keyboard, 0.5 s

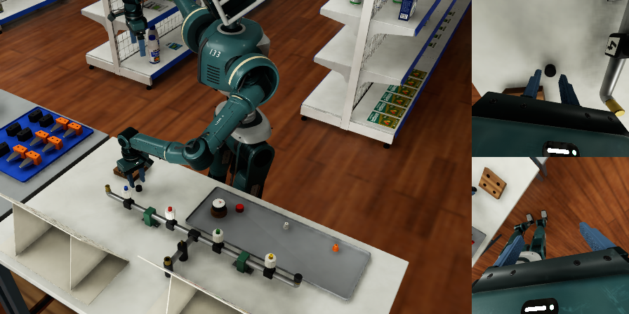R -381 901 1747, 0 100 0, -44 0 90, 110. L -360 1243 1323, 2 100 0, -74 1 -67, 36. Base. Camera 2127, 1 65 76, 100 -1 0

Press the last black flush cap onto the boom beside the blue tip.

L> i1 j1
